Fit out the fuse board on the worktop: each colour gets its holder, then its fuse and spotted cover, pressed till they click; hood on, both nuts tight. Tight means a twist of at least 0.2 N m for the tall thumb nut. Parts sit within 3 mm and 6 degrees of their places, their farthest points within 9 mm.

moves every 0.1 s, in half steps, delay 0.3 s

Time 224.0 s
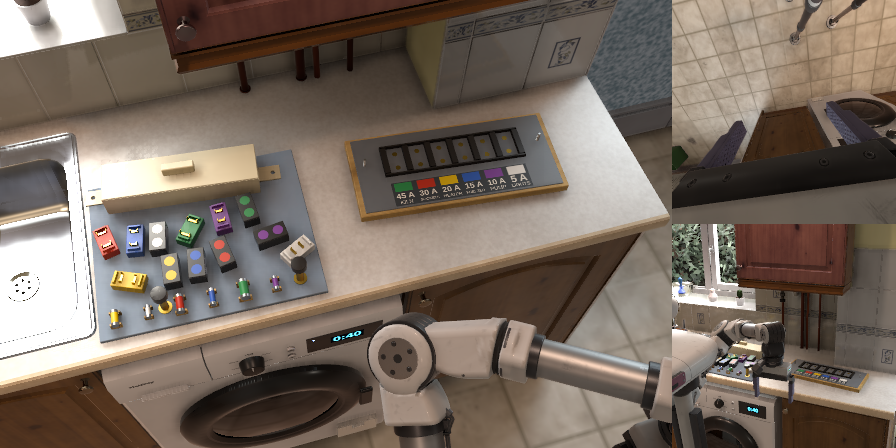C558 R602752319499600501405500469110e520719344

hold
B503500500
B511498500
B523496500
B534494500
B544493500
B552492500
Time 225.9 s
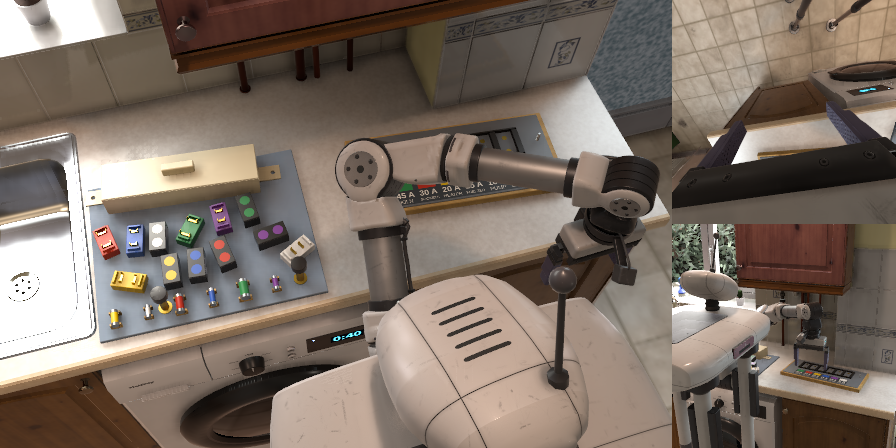C558 R591752395500600500405500470110e509719419

hold
B500500500
E498512
E495538
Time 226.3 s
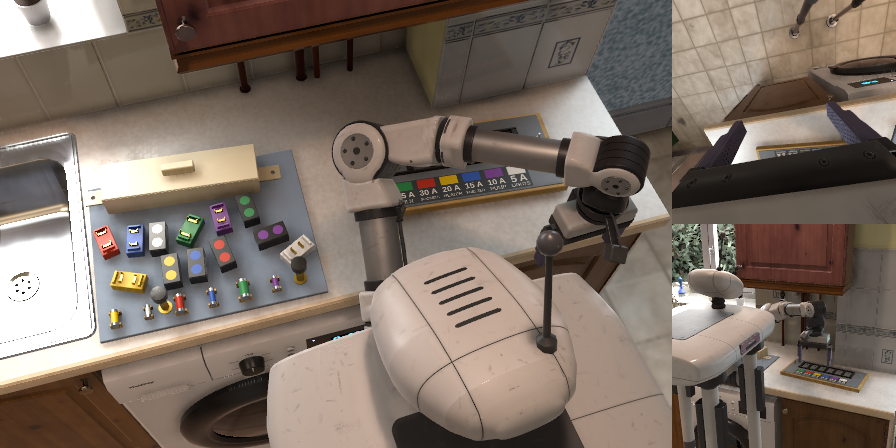C558 R591752399500600500405500470110e508719424

E491568
E488586
E489581
E492556
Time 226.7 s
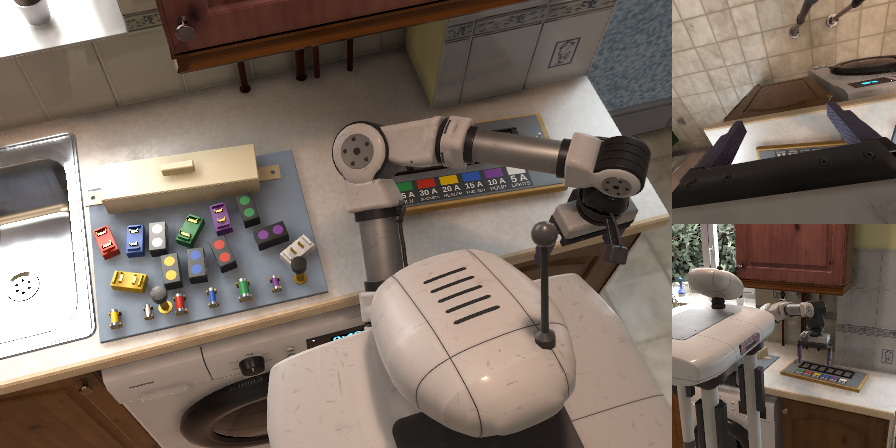C558 R591752399499600501405500470110e508719424

hold
hold
hold
hold
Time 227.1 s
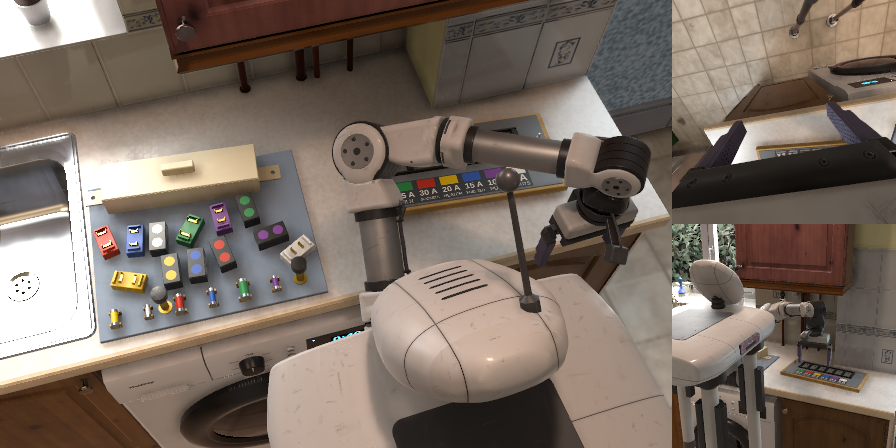C558 R591752399499600501405500470110e508719424

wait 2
R486504504
R468508508500498500500
R446512516500494500500
R428514520500492500500
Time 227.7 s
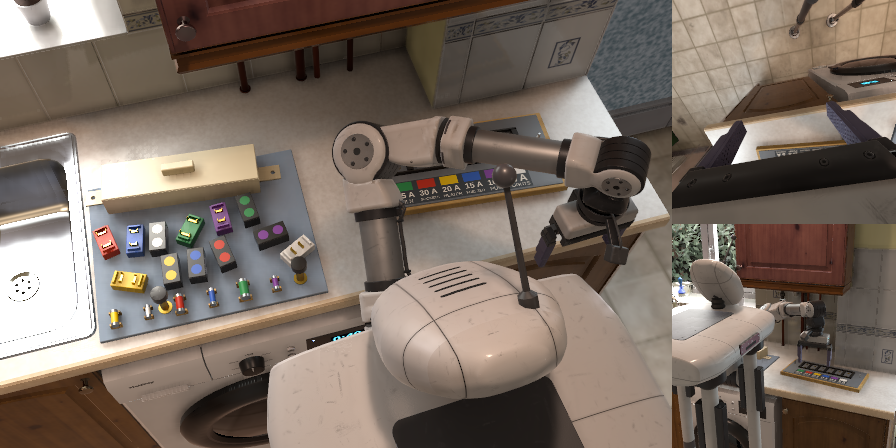C558 R591752399499600501405500470110e508719424

R414518524500490500500
R407522526500488500500e401538475
R405522527500486500500e390518451
R403520527499484502500e391512436
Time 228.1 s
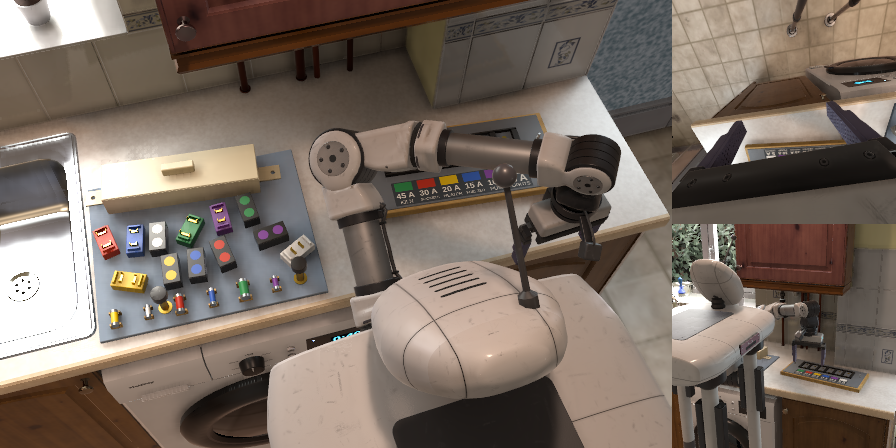C558 R577755403500600501406500465110e492726422

R403522527499484502500e395508423
R405522527500484500500e403514419
R404520529500484500500e409510411
R402522529500484500500e420502400
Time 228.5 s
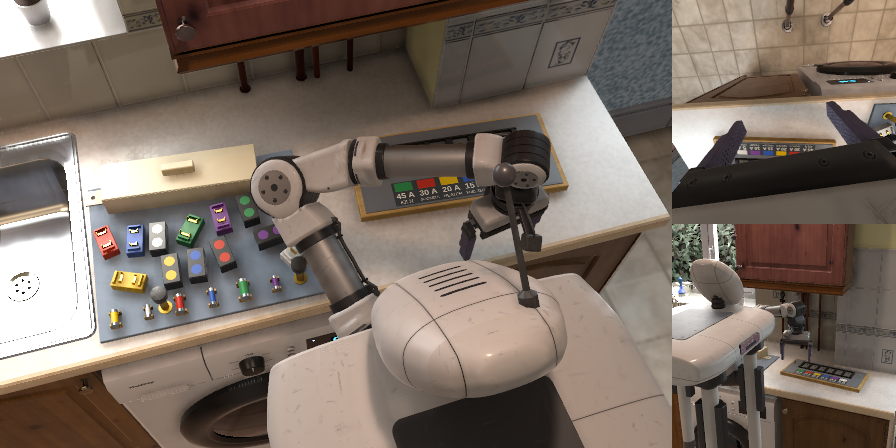C558 R556759408500600500411500455110e468730409

R403522527499484502500e430502399
R405522527500484500500e444504401
R404522529500484500500e453508406
R404520529502486501500e463504410
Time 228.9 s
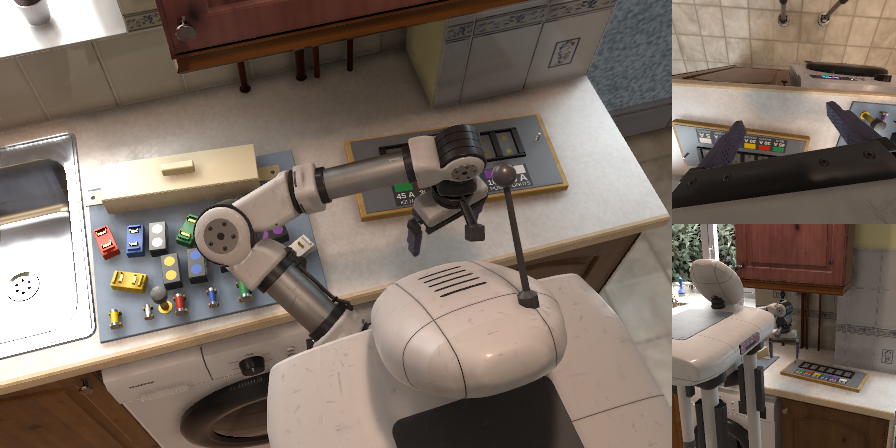C558 R537764414500600500416500446110e453732394

R407520526501488503500e472502419
R413518526499488502500e477510436
R425516522500492500500e485512451
R439514518500494500500e493490451
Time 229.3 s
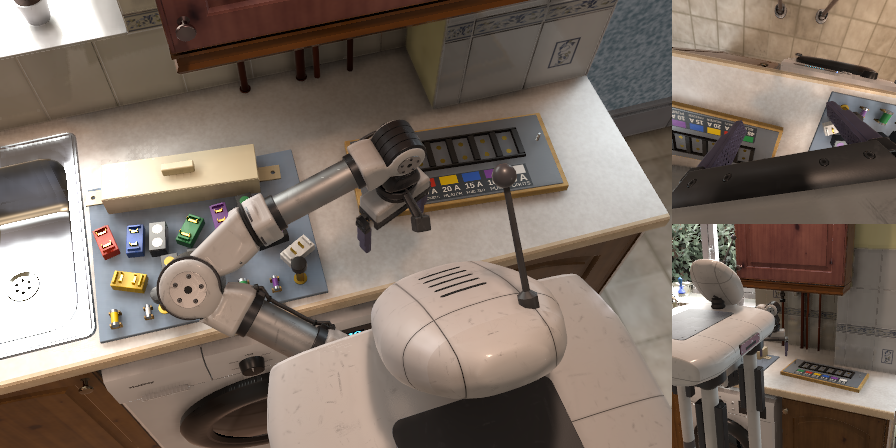C558 R516768420501600500423500437110e442733373

R456510513e499486466
R472506508e497498482
R487504506
hold
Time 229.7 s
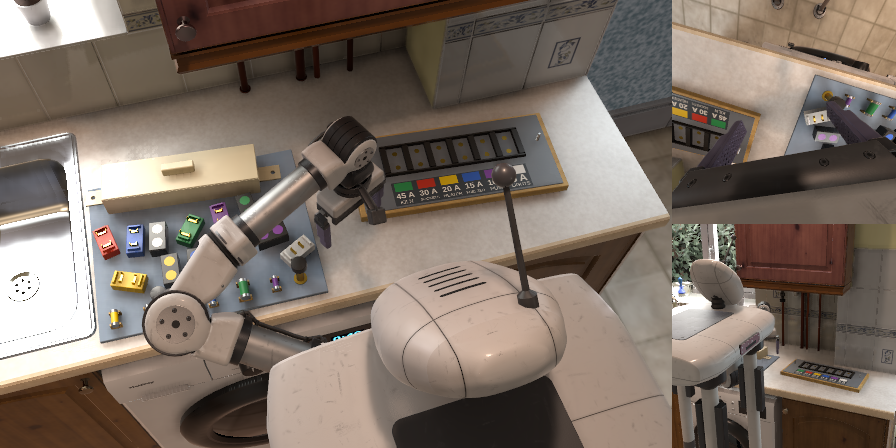C558 R498772424500600499427500431110e439733359

R500500500
hold
R498500499502500501460
R489506501
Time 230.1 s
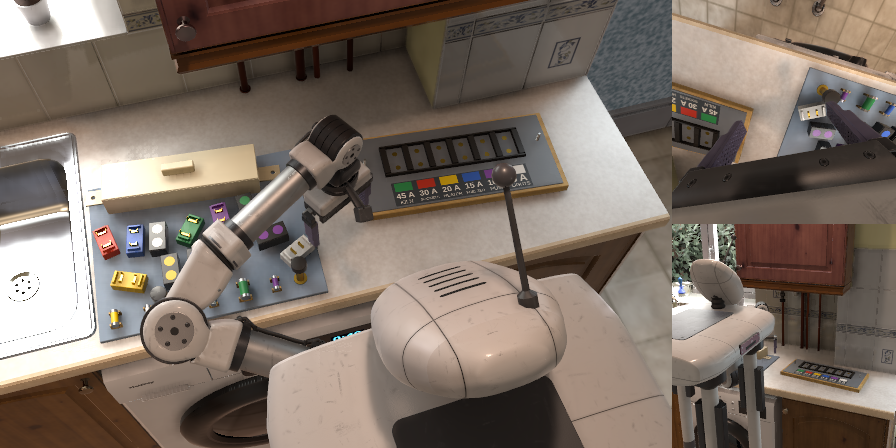C558 R495773425500600500427500431110e439734358

R476514503500500500500
R459524503
R446534505
R441542506
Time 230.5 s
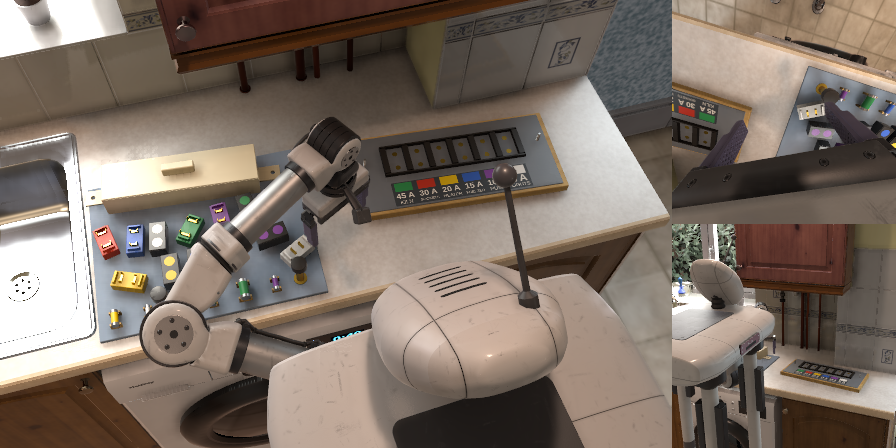C558 R493775425500600500427500431092e438735356

R439548505
R450546504
R463540504
R478532503501498503500
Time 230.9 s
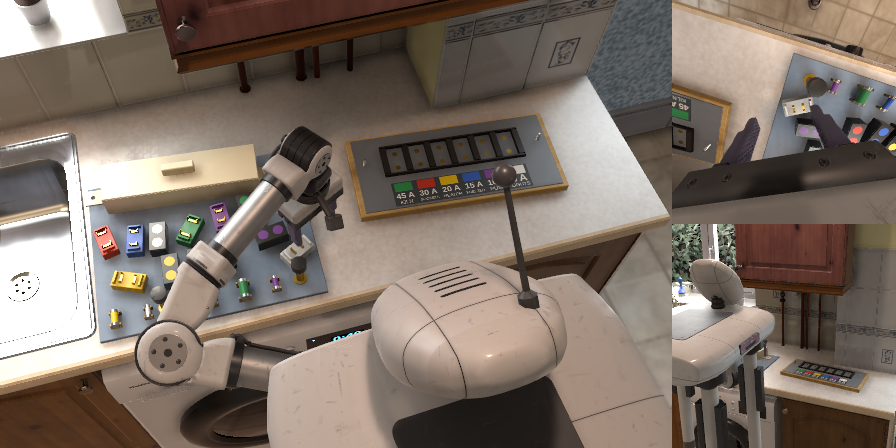C558 R482782426500600500427500431070e436741352

R491524501
R498512499
hold
hold
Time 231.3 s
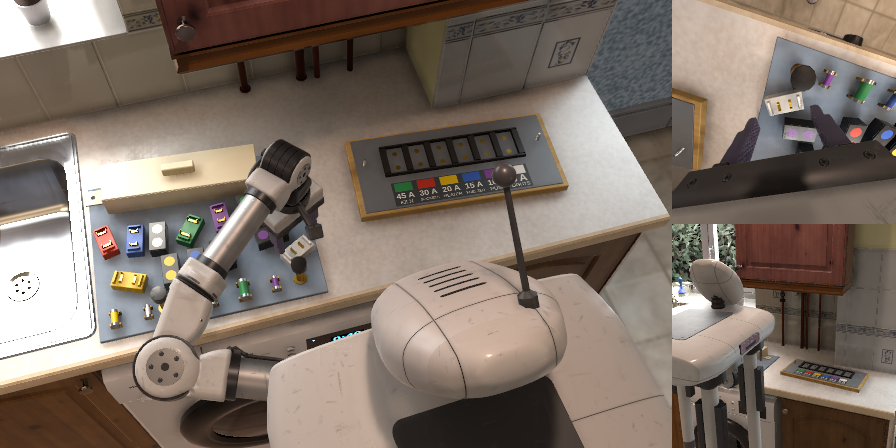C558 R475791427499600500428500431070e435748348

hold
R500510500
R500522500
R500534500501502498500
R500540500
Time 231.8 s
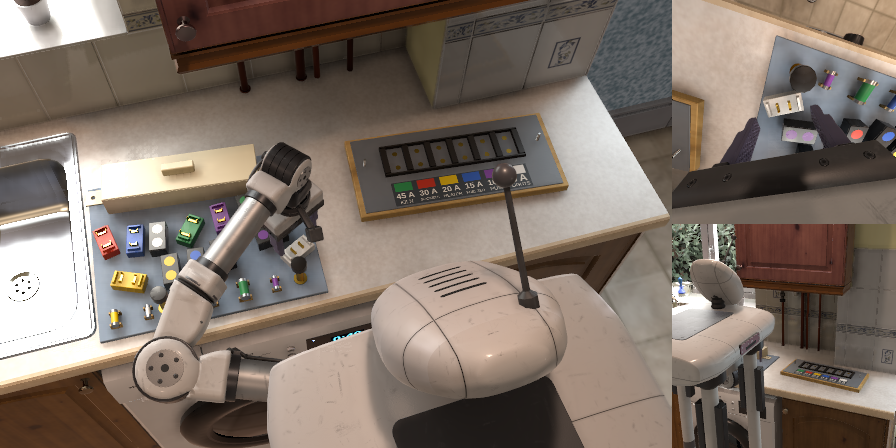C558 R475791427499600500428500431070e434748348

R500538500
R500530500
R500522500
R500514500
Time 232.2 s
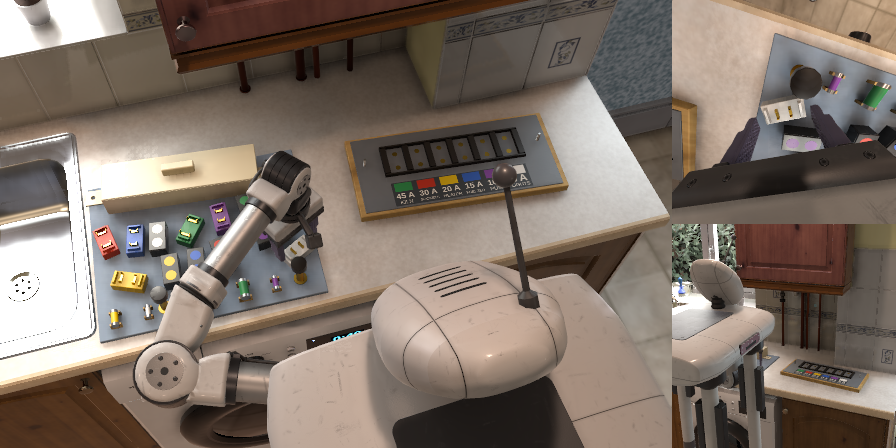C558 R475798427500600500428500431070e434752347

hold
hold
R500500500500500500486
hold
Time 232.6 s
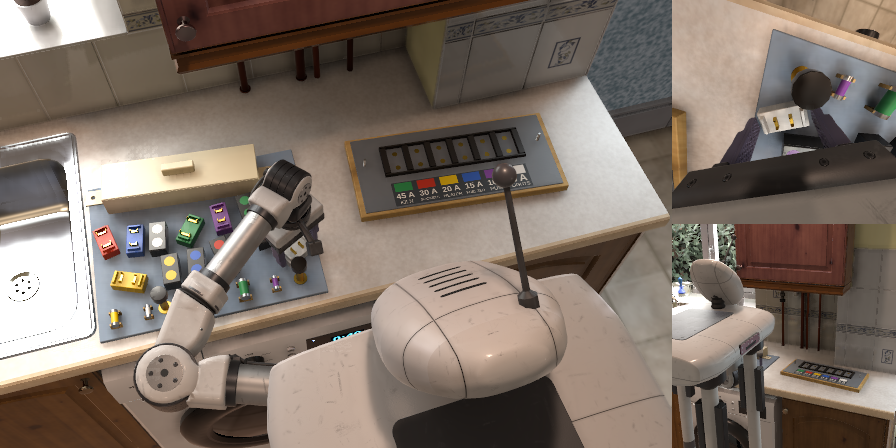C558 R475803427500600500427500431070e434754347

hold
hold
hold
hold
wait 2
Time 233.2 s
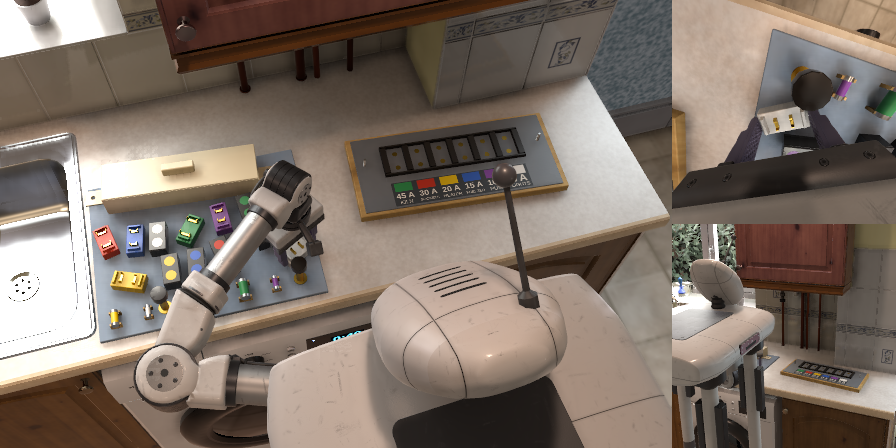C558 R475803427500600500427500431062e434754347

R500482500
R500462500500498500500
R505438504500496500500
R516422509500492500500
R541424522498488499500
R566438537498484499500
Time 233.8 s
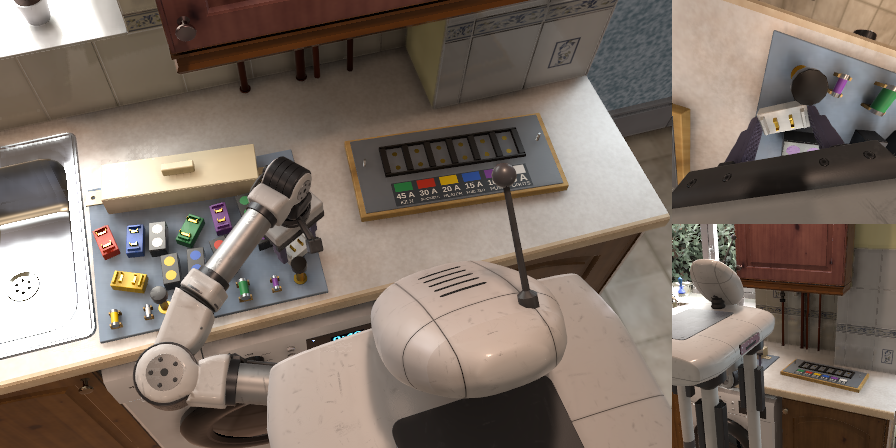C558 R475798427500600501428500430062e434750348

R585464549500480500500
R594486554500478500500
R596496555500476500500
R596500553500476500500
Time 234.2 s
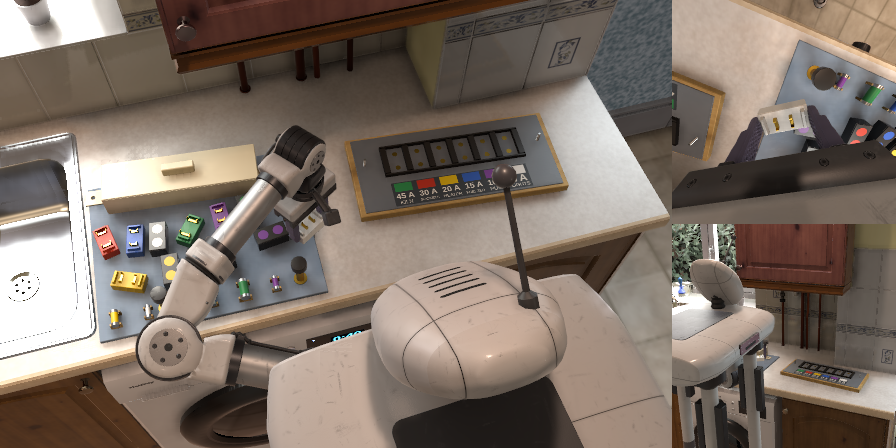C558 R483784432500600500434500425062e436742357

R596500555501474498500
R596500555501474498500e555470588
R596500555500472500500
R596500555500472500500e563496588
